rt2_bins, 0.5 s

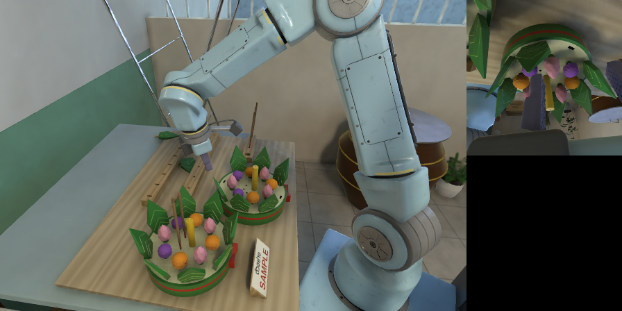R 475 43 156, -12 -20 -97, 81 -58 2, 57. Base. Camera 121 448 547, 47 -68 -56, -82 -57 1

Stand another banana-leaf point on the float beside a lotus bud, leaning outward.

0 206 96 104 146 93 46 21 128 128 128
